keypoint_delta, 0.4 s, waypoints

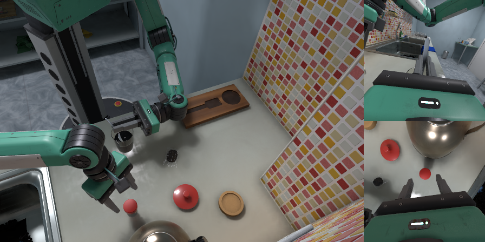R -109 651 218, 29 94 -18, -53 1 -85, 62. L -158 632 426, -88 -8 -47, -47 -1 88, 10. Base. Camera 755, 5 81 58, 100 -7 0

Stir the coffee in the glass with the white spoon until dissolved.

R500500499 L517500497502500495498500503 B500500501
